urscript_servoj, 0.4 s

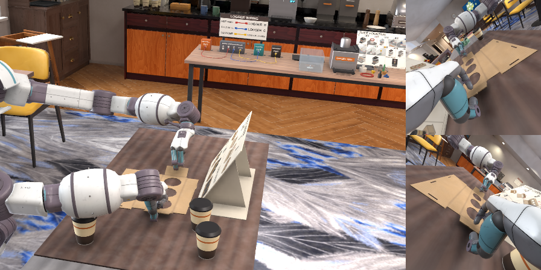R joints 109 23 -63 55 110 -75 -74, 926 -36 18, 6 22 -97, -11 97 21, 13, tips 24 35 133, 26 82 135, 9 55 93. L joints 103 46 -56 65 113 -77 -75, 885 314 19, 11 -19 -98, -11 97 -20, 13, tips 24 -35 133, 26 -82 135, 9 -54 93. Torso joints 272. Base. Camera 1419 -1410 921, -23 90 -38, 96 27 6
servoj([1.9026, 0.3928, -1.0952, 0.9570, 1.9191, -1.3174, -1.2930]) # right
rq_move(228) # right
set_thumb([0.024, 0.035, 0.133]) # right
set_index([0.026, 0.082, 0.135]) # right
set_middle([0.009, 0.055, 0.093]) # right
servoj([1.7925, 0.8034, -0.9845, 1.1323, 1.9754, -1.3360, -1.3016]) # left
rq_move(228) # left
set_thumb([0.024, -0.035, 0.133]) # left
set_index([0.026, -0.082, 0.135]) # left
set_middle([0.009, -0.054, 0.093]) # left
set_torso([0.272])
set_base([0.000, 0.000, 0.0000])

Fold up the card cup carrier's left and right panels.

servoj([1.9156, 0.3737, -1.0942, 0.9654, 1.9067, -1.3136, -1.2594]) # right
set_thumb([0.024, 0.036, 0.133]) # right
servoj([1.8054, 0.7896, -0.9826, 1.1517, 1.9617, -1.3314, -1.2621]) # left
rq_move(227) # left
set_middle([0.008, -0.054, 0.093]) # left
set_base([0.000, 0.000, 0.0001])
